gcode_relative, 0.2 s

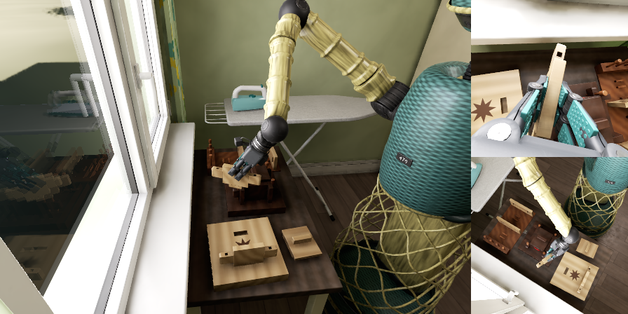R 739 -220 965, 42 -33 -84, -61 -79 0, 18. Camera 1026 526 1557, -29 -78 -55, -94 35 1

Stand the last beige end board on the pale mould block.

G91 G1 X10.2 Y47.5 Z-3.6 A-0.4 B0.1 C9.1 S0.0
